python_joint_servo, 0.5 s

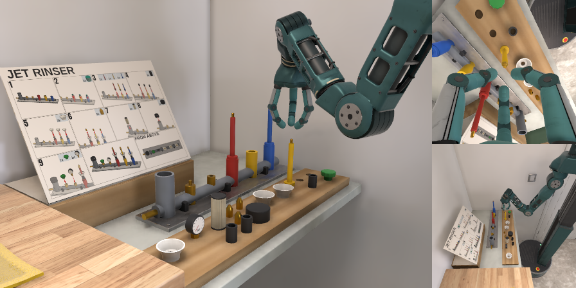R joints -7 18 119 -32 -107 -146, 467 -12 174, 0 0 -100, -71 71 0, 26, tips 0 -21 152, 18 11 152, -19 11 152. Torso joints 739. Base. Camera -339 673 382, 84 -48 -25, -50 -87 0
arm.servo_j([-0.115, 0.305, 2.085, -0.555, -1.862, -2.551])
arm.gripper.move(0.026)
arm.move_thumb(0.000, -0.021, 0.152)
arm.move_index(0.018, 0.011, 0.152)
arm.move_middle(-0.019, 0.011, 0.152)
torso.move(0.739)
base.move(0.000, 0.000, 0.000)

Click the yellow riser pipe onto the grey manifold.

arm.servo_j([-0.105, 0.266, 2.071, -0.555, -1.822, -2.511])
arm.move_thumb(0.000, -0.021, 0.153)
arm.move_index(0.018, 0.010, 0.152)
arm.move_middle(-0.018, 0.011, 0.152)
